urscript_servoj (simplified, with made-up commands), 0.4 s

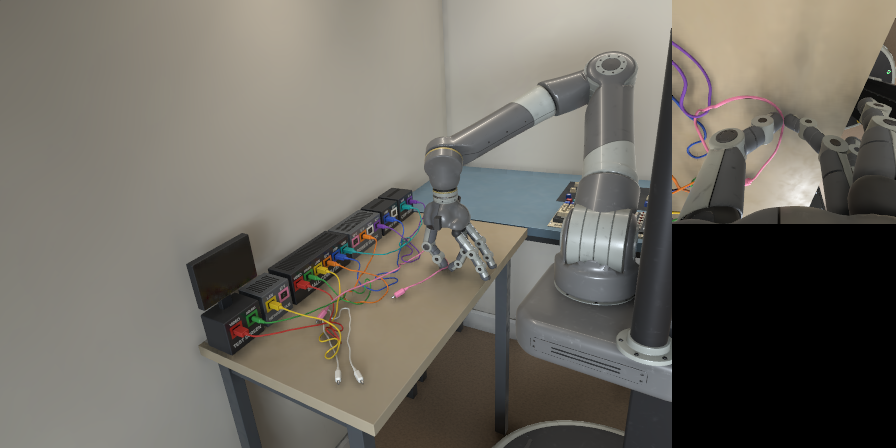R joints 83 52 96 135 -80 80 -165, 413 -48 27, 0 0 -100, -99 -15 0, 0, tips 0 -14 176, 30 103 172, 0 10 178, -30 104 172. Torso joints 606. Base. Camera -143 940 653, 63 -67 -40, -76 -64 -13
servoj([1.4562, 0.9075, 1.6675, 2.3500, -1.4036, 1.3974, -2.8741])
rq_move(255)
set_thumb([0.000, -0.014, 0.176])
set_index([0.030, 0.103, 0.172])
set_middle([0.000, 0.010, 0.178])
set_ring([-0.030, 0.104, 0.172])
set_torso([0.606])
set_base([0.000, 0.000, 0.0000])

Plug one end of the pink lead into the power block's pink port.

servoj([1.4715, 0.8936, 1.7078, 2.3370, -1.3762, 1.4256, -2.8982])
rq_move(217)
set_thumb([0.000, -0.024, 0.175])
set_index([0.030, 0.125, 0.157])
set_middle([0.000, 0.022, 0.178])
set_ring([-0.030, 0.125, 0.157])
set_base([0.000, 0.000, 0.0001])
